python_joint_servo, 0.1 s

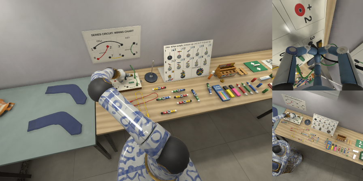R joints -40 72 -42 75 0 23 74, 723 49 68, 51 -44 -74, 53 -52 67, 4, tips 0 -10 131, 9 4 133, -9 5 133. Torso joints 577. Base. Head -14 53. Camera 12 133 813, 58 -15 -80, -24 -97 0
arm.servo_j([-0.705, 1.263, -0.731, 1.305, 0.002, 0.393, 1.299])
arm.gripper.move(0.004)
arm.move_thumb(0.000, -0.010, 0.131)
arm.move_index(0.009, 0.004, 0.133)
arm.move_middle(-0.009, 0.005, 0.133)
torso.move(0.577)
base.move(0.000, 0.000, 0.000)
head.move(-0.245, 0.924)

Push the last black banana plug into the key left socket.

arm.servo_j([-0.703, 1.264, -0.730, 1.304, 0.002, 0.393, 1.298])
arm.gripper.move(0.000)
arm.move_index(0.006, 0.003, 0.130)
arm.move_middle(-0.005, 0.003, 0.130)
head.move(-0.246, 0.922)
